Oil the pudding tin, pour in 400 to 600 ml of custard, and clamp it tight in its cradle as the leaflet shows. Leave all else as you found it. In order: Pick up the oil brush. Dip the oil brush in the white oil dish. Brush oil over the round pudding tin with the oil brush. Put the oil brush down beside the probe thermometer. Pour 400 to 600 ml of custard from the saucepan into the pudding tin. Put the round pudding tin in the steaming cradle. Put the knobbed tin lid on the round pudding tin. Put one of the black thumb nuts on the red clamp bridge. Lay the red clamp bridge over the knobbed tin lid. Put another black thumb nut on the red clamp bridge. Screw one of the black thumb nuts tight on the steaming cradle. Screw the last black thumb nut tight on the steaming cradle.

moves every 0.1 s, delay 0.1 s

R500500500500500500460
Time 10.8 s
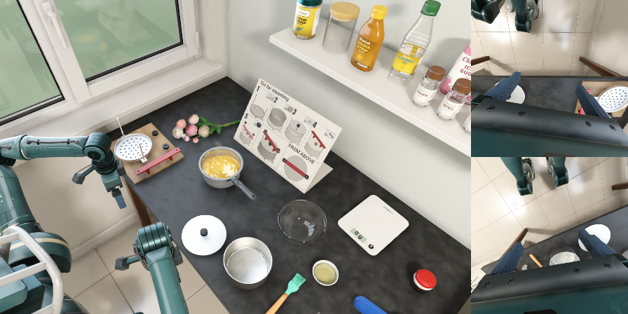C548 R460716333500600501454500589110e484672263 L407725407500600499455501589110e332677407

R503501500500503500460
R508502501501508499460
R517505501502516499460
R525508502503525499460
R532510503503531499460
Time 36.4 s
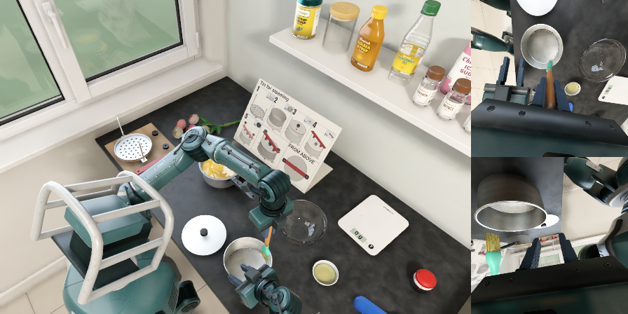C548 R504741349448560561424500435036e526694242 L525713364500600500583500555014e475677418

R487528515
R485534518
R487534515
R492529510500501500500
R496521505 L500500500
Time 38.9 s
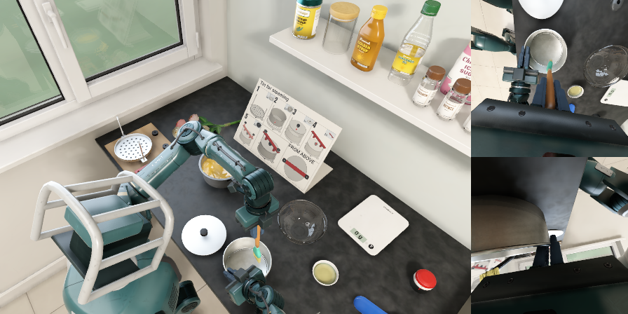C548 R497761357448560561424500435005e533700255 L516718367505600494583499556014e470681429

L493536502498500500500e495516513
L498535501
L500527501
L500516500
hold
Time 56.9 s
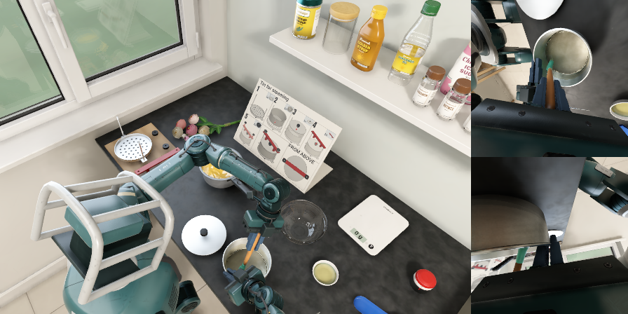C548 R496761357449561561424500436005e533700255 L515740366464588467589543517014e475700431

L486489494522504501500
L492491498512499498500
L500492502505494494500
L504490504505491489500
L506488504506490486500
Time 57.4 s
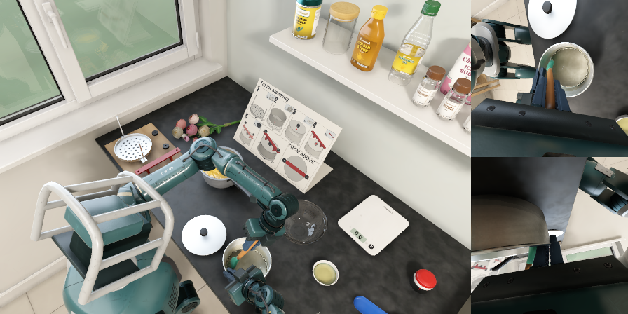C548 R497761357449561561424500435005e533700255 L511736366460591492587540528014e479692422

L506487504505489486500
L506487505505489485500
L505487505505490485500e486481507
L506486503505490487500
L507484501504491488500
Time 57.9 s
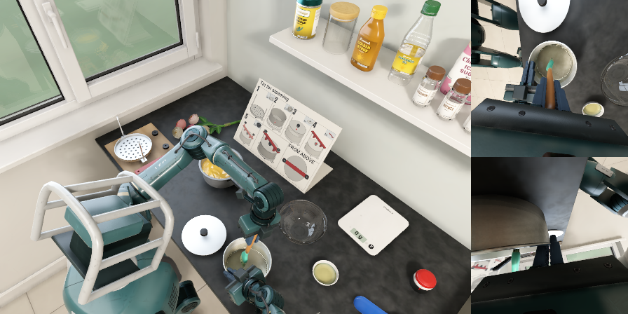C548 R497761357449561561424500435005e533700255 L514730368486599497587513547013e473683427

L509477496503493491500
L510469489
L509470486501499499500
L507477488
L504487493
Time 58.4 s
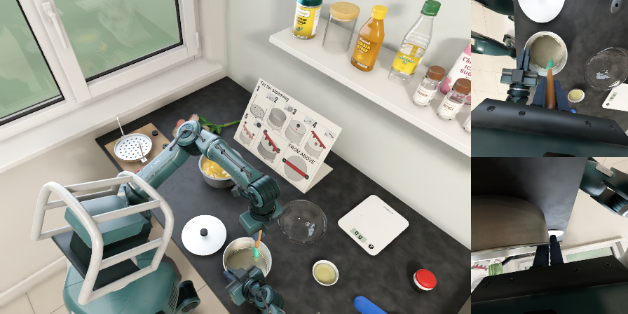C548 R497761357449560561424500435005e533700255 L519718365499600501583500556013e472675422

L502495497
hold
hold
hold
L505500499500504497500
L511500498501509494500e500498498
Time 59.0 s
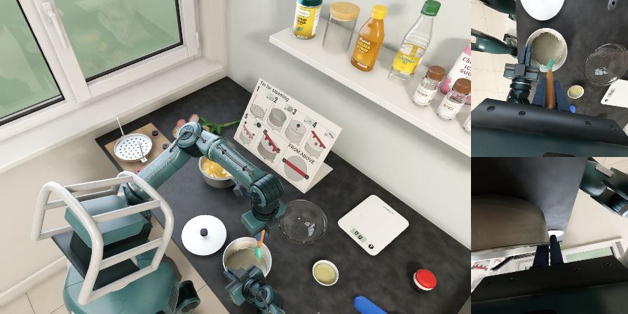C548 R497761357449561561424500435005e533700255 L520714363499600501583500556013e472674419

L520500495502517490500e501498496
L527499493503524486500
L532499492505528483500
L533499492507529482500
L531503492509529482500
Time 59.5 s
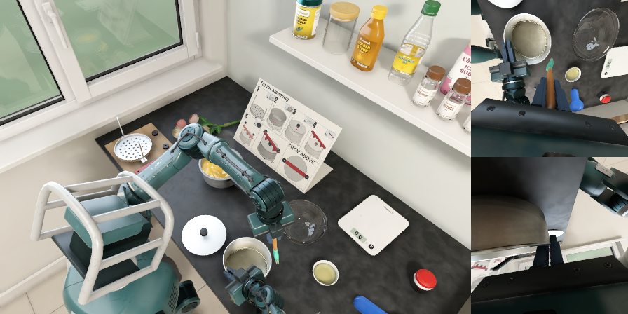C548 R497761357449561561424500435005e533700255 L531714361519598502595481526013e474674417

L529507493511529482500e502504500
L524514495513528482500e500504504
L520519496515527482500
L516522497516525483500
L513522497516523485500
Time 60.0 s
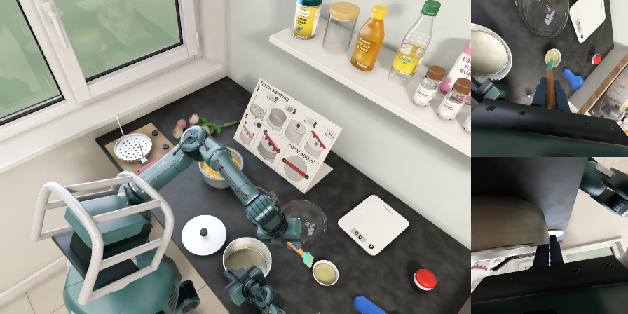C548 R497761357449561561424500435005e533700255 L544719357550586504583453471013e475677418

L510518497512517489500
L506511498508511493500
L503505499504505496500
L501502500
hold
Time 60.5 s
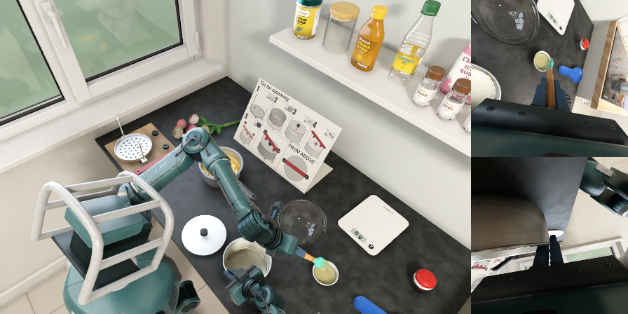C548 R497761357449561561424500435005e533700255 L549727356566575504562448441013e476680420

L500500500500500500500
L501500500500500501500
L504501502499500504500
L509503504498501508500
L514506506497501512500
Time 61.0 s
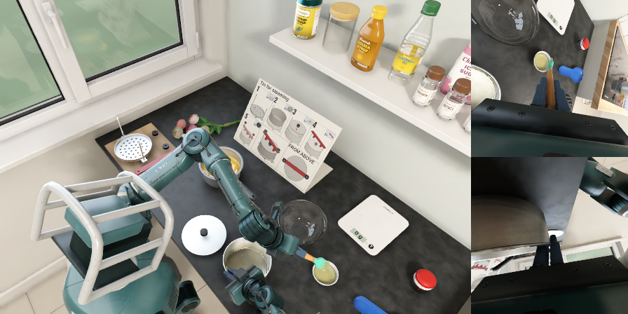C548 R497761357449561561424500435005e533700255 L550727356564577503563449441013e476680419

L517509507496501514500
L515515505497501510500
L511519503498501505500
L508521501e505509497
L507520501e504507498
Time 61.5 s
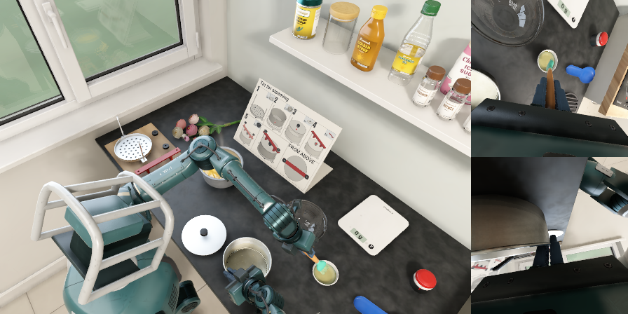C548 R497761357449561561424500435005e533700255 L557733359549587498570459442013e480687417

L504515500
L502509500
L499504500
L498502500
L496502500
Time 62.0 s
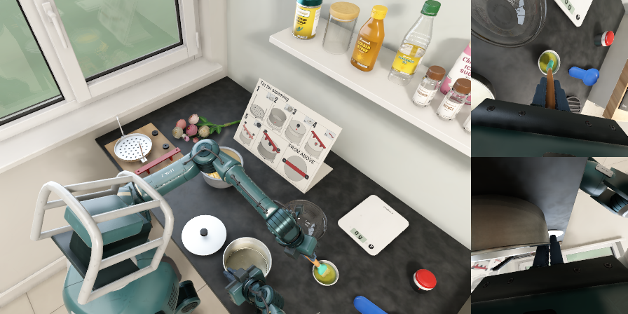C548 R497761357449561561424500435005e533700255 L559740359550587498570458443013e481689417

L495501500
L495500500
L497498500
L496490500
L495480500500499501500
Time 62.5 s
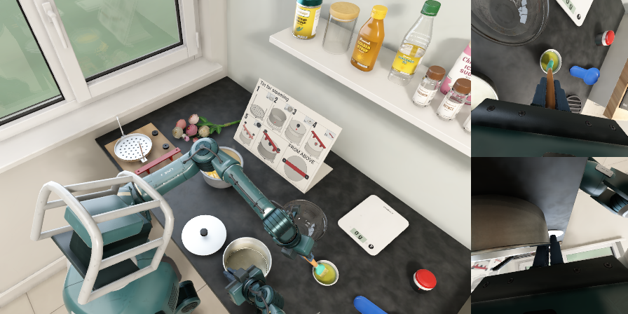C548 R497761357449561561424500435005e533700255 L557740359550587498570458442013e481689418

L492472501499497501500
L490468501496493503500
L487466502492484508500e495482494
L485466502489476512500e496481490
L483467502488470515500e498482486
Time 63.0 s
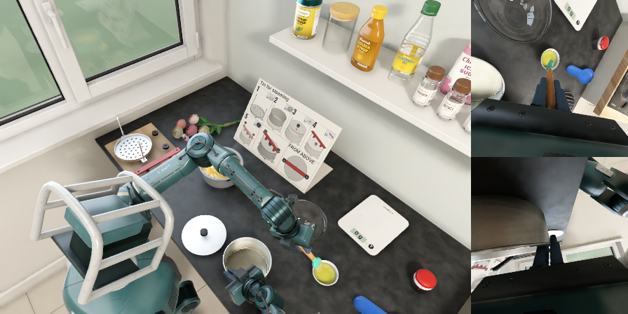C548 R497761357449561561424500435005e533700255 L552726360545589498579460453013e478682417

L480470504489467516500e498484487
L473478505490465516500e496487493
L467488506492465515500e493490501
L462496508494465515500e492492507
L460499509496466515500e491493510
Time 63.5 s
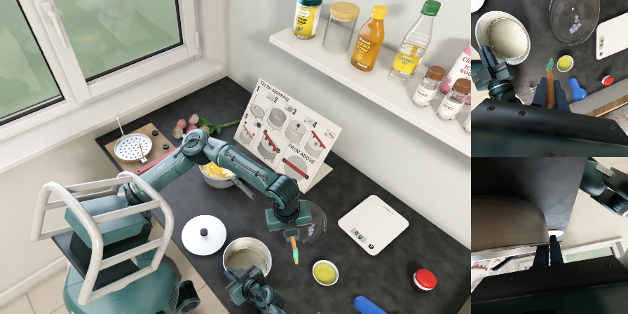C548 R497761357449561561424500435005e533700255 L540713362520598500597480513013e476675413

L466501508498471513500e492495509
L475501506499479510500e494496506
L487501502500488506500
L495501501
hold
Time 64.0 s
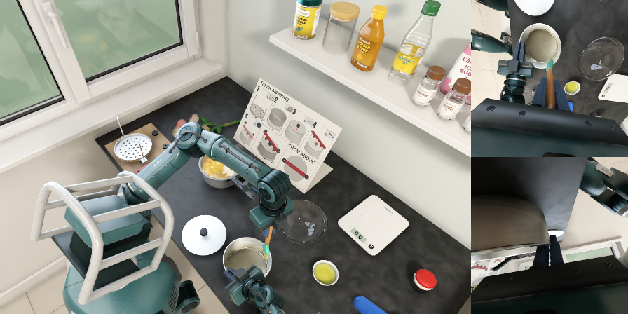C548 R497761357449561561424500435005e533700255 L525713365501600501584499555013e472672417

hold
L494504501497497498500
L487507503495493497500
L478511506493489496500
L473516507492487496500
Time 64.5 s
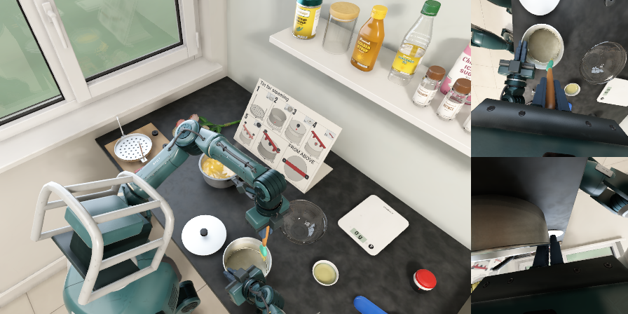C548 R497761357449561561424500435005e533700255 L522714365503600497581499559013e470673421

L475523507492488497500
L482529505494491498500e483511525
L491535503497495499500
L497537501
L500530500
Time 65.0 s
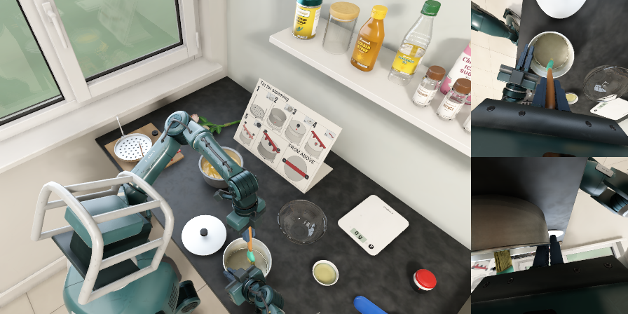C548 R497761357449561561424500435005e533700255 L512727368510599488569502573013e461678435

L500519500
L500508500
hold
hold
hold
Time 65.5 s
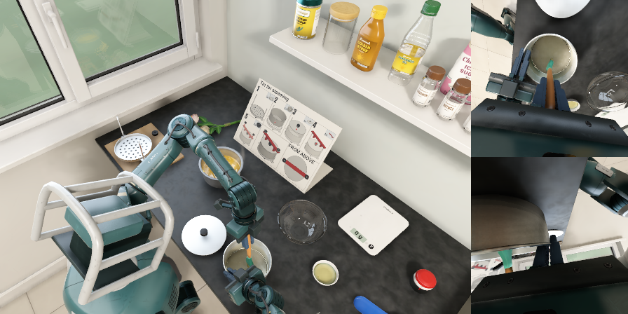C548 R497761357449561561424500435005e533700255 L512736368510599488569503573013e463682437

L500501500
L500503500
L500505500
L500506500
R500500500500500500500 L500500500
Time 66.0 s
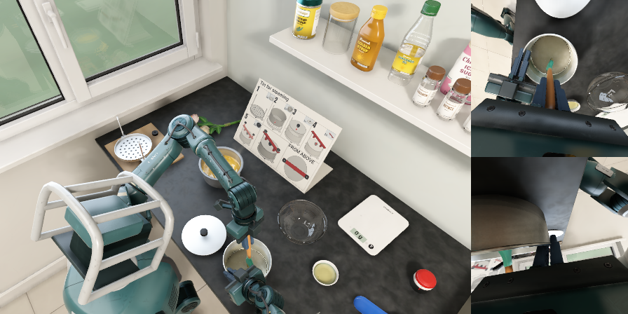C548 R497761357449561561424501435005e533700255 L512737368510599488569502572013e463682437

hold
hold
hold
hold
hold
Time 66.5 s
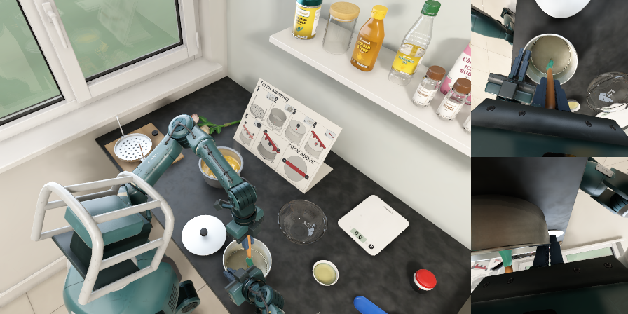C548 R497761357449561561424501435005e533700255 L512737368510599487569503573013e463682437

L497501499496500505500
L495503497495500511500
L496504490502500517500
L498506482511501521500
L503507479510502521500
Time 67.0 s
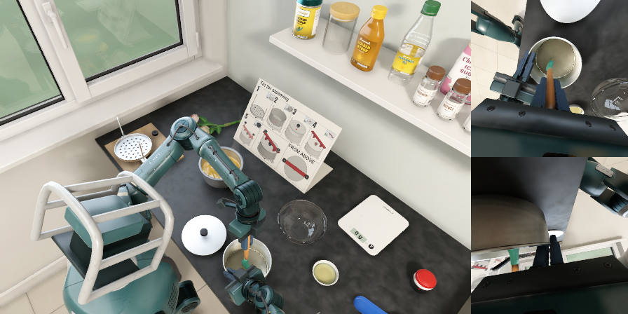C548 R497761357449561561424501436005e533700255 L511737367497599485568513573013e466684434

L508508483504501518500
L504509494498500512500
L499508504495499507500
L494508511492499502500
L493508513492499499500e487509524
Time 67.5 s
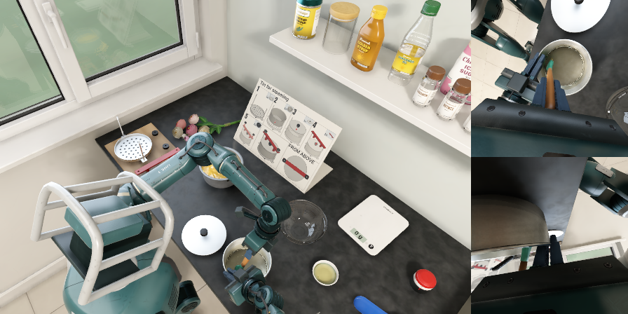C548 R497761357449561561424501435005e533700255 L513738361472595490564526573013e477687422

L491507513492499498500e484506525
L490506513493499497500
L489505512494499496500
L490504511497499495500
L495500504505502504500
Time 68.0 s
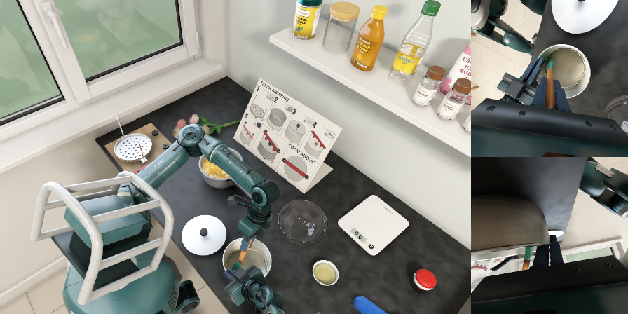C548 R497761357449561561424501435005e533700255 L509739367478594474563534570013e468690435

L502498498510504514500
L512502499496502515500
L516506504479497508500
L510502502479494490500e480518528
L502493490491493471500e467493530
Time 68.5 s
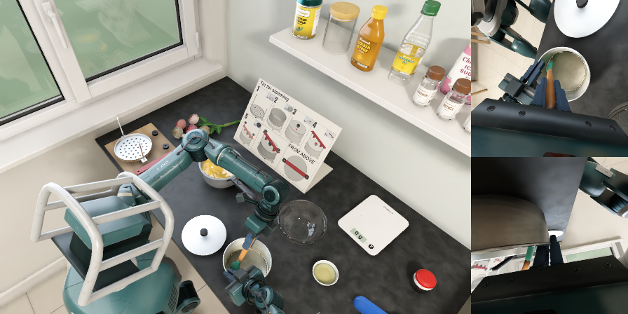C548 R497761357449561561424501435005e533700255 L512739368465588468559548566013e472695433

L499487481503494463500
L503490481509495467500
L511493486512496476500
L516495493514497485500
L519496502516497491500
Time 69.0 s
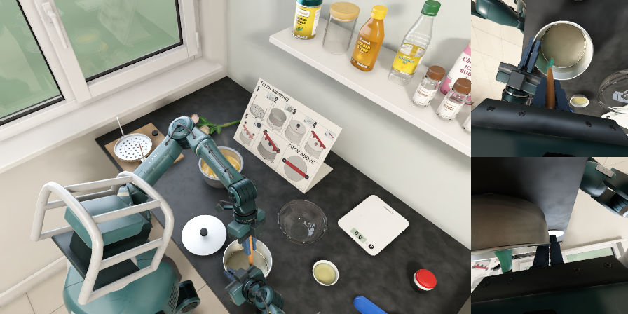C548 R497761357449561561423501436005e533700255 L514736362514595473569510572014e462686439

L518497508517497494500
L515497513517498496500e507481480
L510499517516498498500e504483483
L501499520515498501500
L493500521514498505500
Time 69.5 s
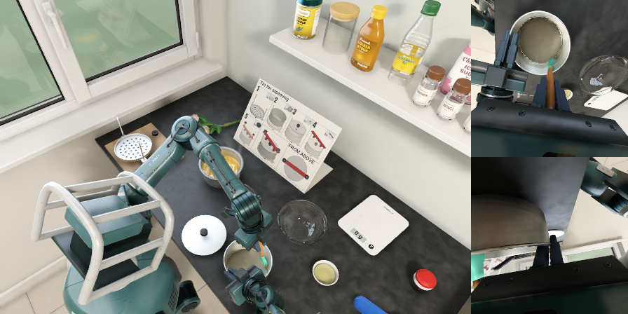C548 R497761357450561561423501436005e533700255 L521735366522598501566484573014e467676428

L483501518512498509500
L477501513510499513500
L474501510507499515500
L475502506505498517500
L479502500501498518500
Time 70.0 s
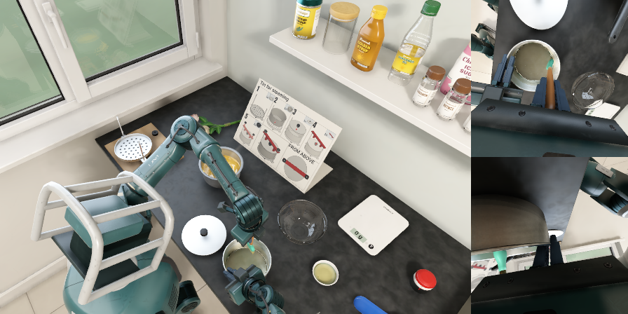C548 R497761358448560561424501435005e533701255 L513735373505598517568484572014e467674426

L485503493497498519500
L493504488493498520500e515513491
L499506486488498521500e516518492
L502506490481497519500
L504504495477497515500
